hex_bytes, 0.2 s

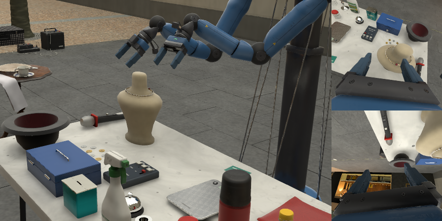R -183 462 2050, -67 69 -26, 52 19 -83, 94. L 4 429 1856, -50 67 -55, -74 0 67, 83. Camera 762, 0 32 95, 100 -1 0

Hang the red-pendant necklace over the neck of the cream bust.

8008008008008008000007E280671B7FE7F4805000
